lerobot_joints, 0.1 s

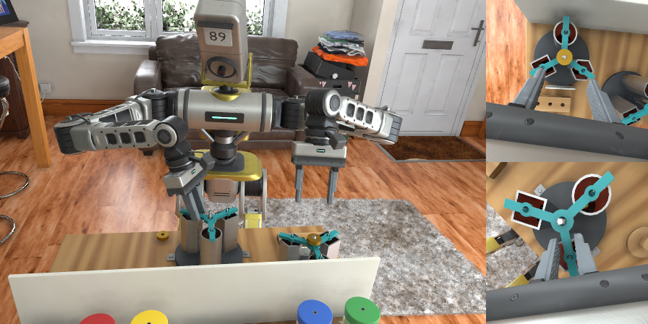R joints 90 35 -76 106 -88 84 5, 438 -51 126, 13 31 -94, 92 -39 0, 22. L joints 102 46 -75 99 -93 100 51, 496 210 217, 34 -1 -94, -3 -100 1, 60. Torso joints 296. Base. Camera 1234 11 675, -89 4 -45, 2 100 6
{"right_j1.pos": 89.7, "right_j2.pos": 34.7, "right_j3.pos": -75.6, "right_j4.pos": 106.2, "right_j5.pos": -87.8, "right_j6.pos": 84.1, "right_j7.pos": 4.9, "right_grip.pos": 20, "left_j1.pos": 102.5, "left_j2.pos": 46.3, "left_j3.pos": -75.1, "left_j4.pos": 99.4, "left_j5.pos": -93.1, "left_j6.pos": 99.6, "left_j7.pos": 50.9, "left_grip.pos": 54, "t1.pos": 295.8, "forward.pos": 0.0, "left.pos": 0.0, "turn_left.pos": 0.0}

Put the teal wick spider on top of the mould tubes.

{"right_j1.pos": 90.6, "right_j2.pos": 34.3, "right_j3.pos": -75.1, "right_j4.pos": 105.7, "right_j5.pos": -86.9, "right_j6.pos": 85.0, "right_j7.pos": 5.0, "right_grip.pos": 20, "left_j1.pos": 102.5, "left_j2.pos": 46.3, "left_j3.pos": -75.1, "left_j4.pos": 99.4, "left_j5.pos": -93.1, "left_j6.pos": 99.6, "left_j7.pos": 50.9, "left_grip.pos": 54, "t1.pos": 295.7, "forward.pos": 0.0, "left.pos": 0.0, "turn_left.pos": 0.0}
